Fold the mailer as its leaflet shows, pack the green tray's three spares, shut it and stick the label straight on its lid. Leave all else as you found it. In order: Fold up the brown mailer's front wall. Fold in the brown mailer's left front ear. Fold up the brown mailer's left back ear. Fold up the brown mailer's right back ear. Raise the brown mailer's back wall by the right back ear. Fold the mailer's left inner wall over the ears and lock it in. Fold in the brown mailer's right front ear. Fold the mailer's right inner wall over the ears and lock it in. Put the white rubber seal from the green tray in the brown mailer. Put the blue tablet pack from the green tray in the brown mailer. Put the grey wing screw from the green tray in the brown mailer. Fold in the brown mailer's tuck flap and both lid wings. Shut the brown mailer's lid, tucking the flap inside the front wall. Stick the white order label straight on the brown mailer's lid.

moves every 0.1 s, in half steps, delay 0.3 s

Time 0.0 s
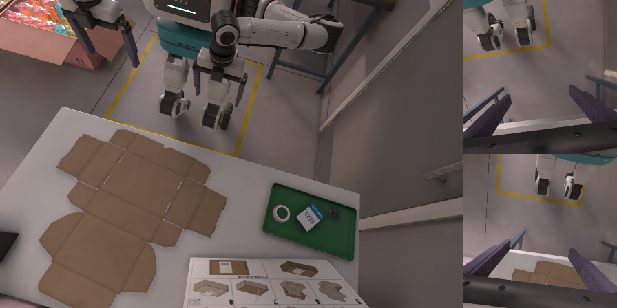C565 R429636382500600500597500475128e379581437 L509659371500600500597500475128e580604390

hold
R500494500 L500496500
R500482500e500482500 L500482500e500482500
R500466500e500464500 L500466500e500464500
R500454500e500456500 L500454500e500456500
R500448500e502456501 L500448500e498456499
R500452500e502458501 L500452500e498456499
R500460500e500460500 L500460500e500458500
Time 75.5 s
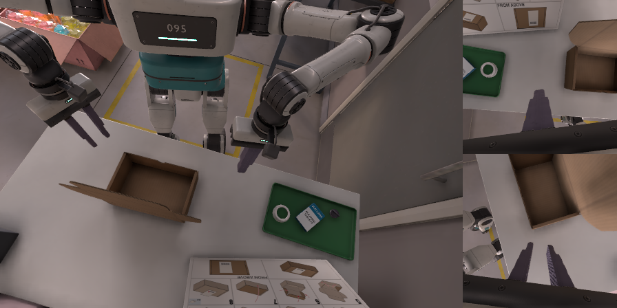C565 R425649324514598489454497411030e351583368 L535643300490598483401489494010e594577364

R494498508505480503500 L605556440503484488500
R497500501 L598558439501486489500
R499500502500498500500 L581548448500490491500
L558534463501492494500
L527516480
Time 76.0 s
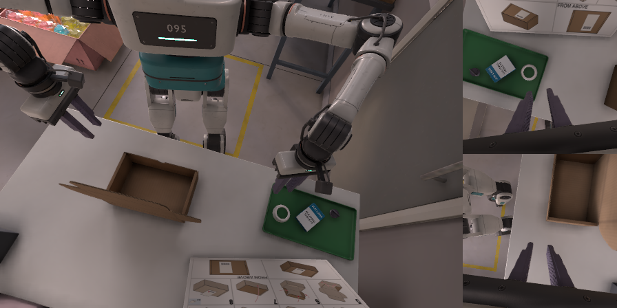C565 R423648327513599498476501403030e350584369 L562655287500599486402497481031e596583363

L508506493
hold
hold
hold
hold
L499498502
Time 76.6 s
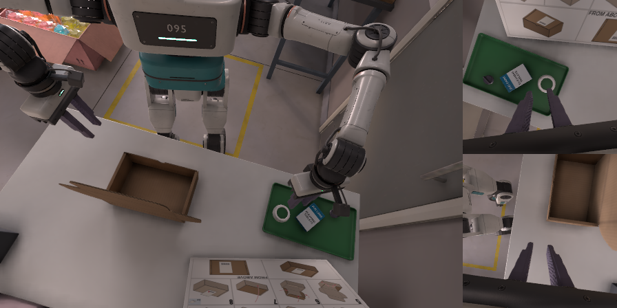C565 R423648327513599497477501403030e350584369 L569659282503599487403500477031e595586360

R501498503 L498496504
R502498505
hold
R500500500
hold
L500502500500500500497
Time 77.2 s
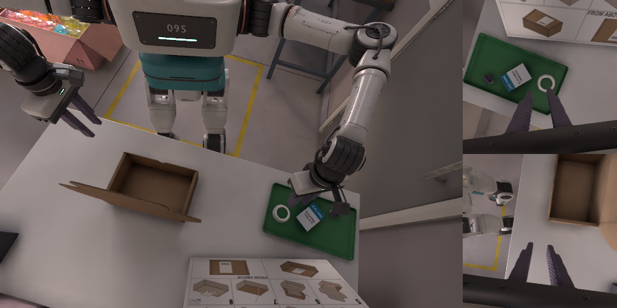C565 R423647328513599497477501403030e350584369 L569659282503599487403500477031e596585361

L501516498500500500496
L502536496
L503562493
L505580489499500502497e495522487
L505582489e493524483
L503570490500500500497e493528483
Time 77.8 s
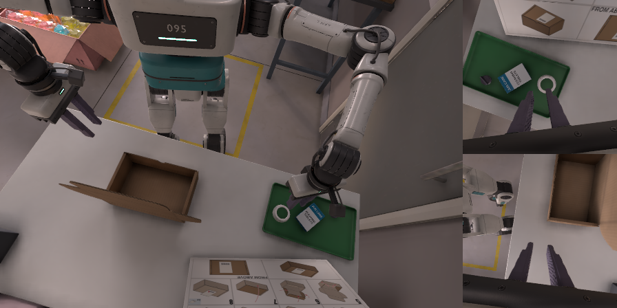C565 R423647328513599497477501403030e350584369 L570666281503599487403500477027e595588359

L501548494
L500524496498500499497
L501508498
L500502500500500500497
hold
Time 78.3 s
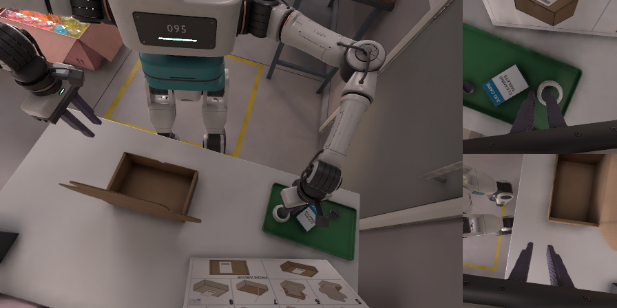C565 R423647327513599497477501403030e350584369 L570683279503599487403500477018e594594356

L500500500500500500497
L500500500
hold
L500498500
L500480500500500500497
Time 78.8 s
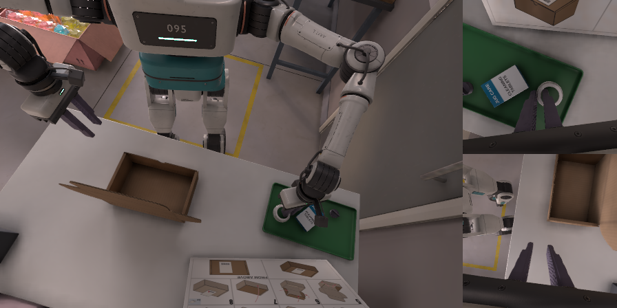C565 R423647328513599497477501403030e350584369 L570683279503599487403500477013e594594356

L497454501499500502496
L471442508497502501508
L439446517497506501500
L411458524495508502500
L392472530494508504500
L384480533494510504500e479474488
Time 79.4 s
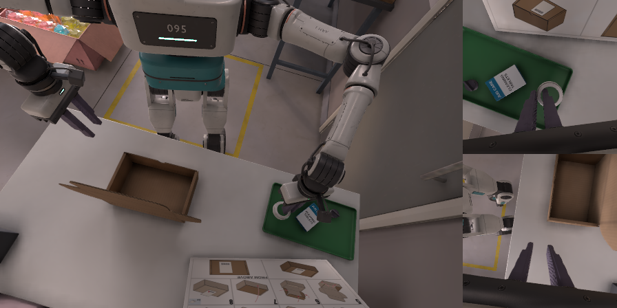C565 R423647328513599498477501403030e350584369 L564672281502599485402499479013e594589358

L382482534494510504500e471472482
L380480533496510505500e467476477
L382480534495510506500e463476475
L382480532493510505500
L382480532494510504500
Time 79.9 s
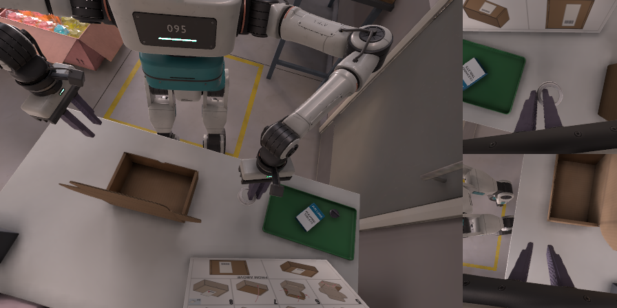C565 R423647328513599498477501403030e350584369 L532665290498598478401495488013e588583354

L382480532494510504500
L382480532493510505500
L382480532494512504500e425476471
L382484528496514503500e414478472
L383492517503516499500
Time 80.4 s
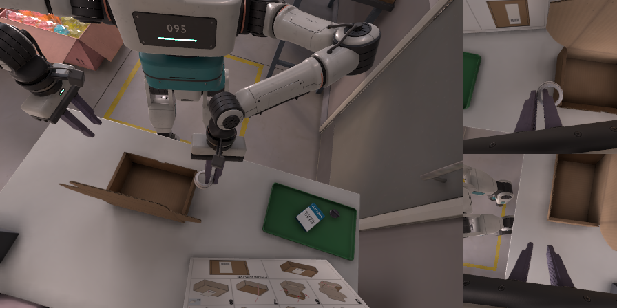C565 R423647328513599498477501403030e350584369 L499660299492596473400491498013e572576345

L384500506510518494500
L390514493514522489500
L401528488518522486500
L430556488513516491500
L461586492506510496500
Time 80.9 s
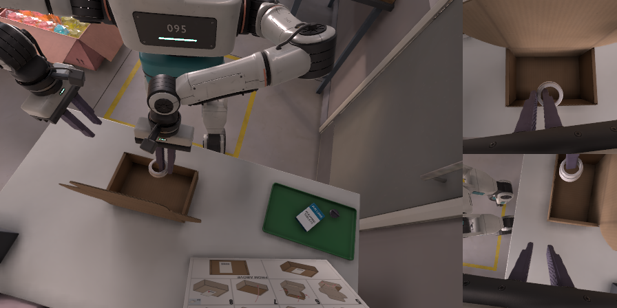C565 R423647328513599497477501403030e350584369 L465660302494598481401497516013e543576336

L487590496
L497578496498502499500
L500554500
L502528501
L503510499
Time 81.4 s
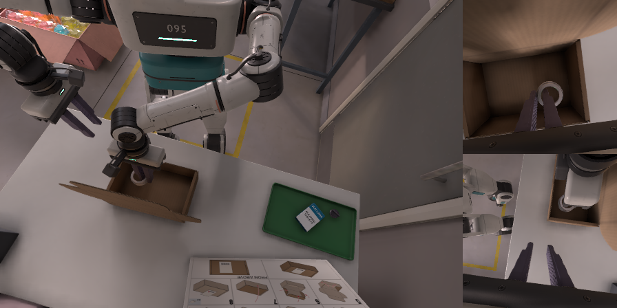C565 R423647328513599497477501403030e350584369 L457679301496599487403500523013e528590332

hold
hold
L500500500
L500500500500500500512
hold
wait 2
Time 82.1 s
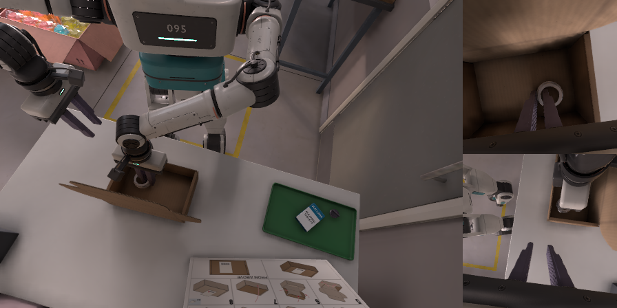C565 R423647328513599497477501403030e350584369 L457682301497599486403500523013e527592332

L500498500
L500478500
L500452500
L507426499
L516408499500502500540
